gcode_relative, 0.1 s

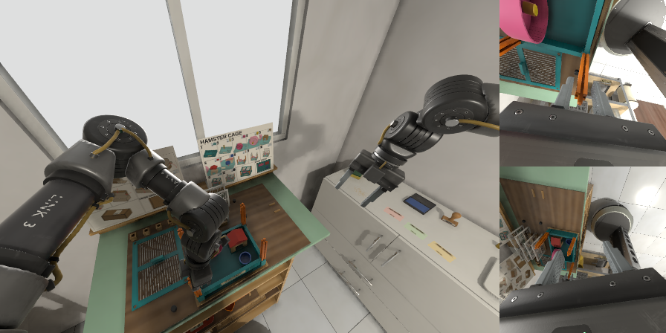R 461 -325 1247, 0 31 -95, -71 -68 -22, 70. L 333 153 1031, -11 26 -96, -91 -42 -1, 32. Base. Camera 136 -5 1625, 78 -4 -63, -6 -100 0

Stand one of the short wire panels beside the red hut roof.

T2 G91 G1 X0.0 Y-0.1 Z10.0
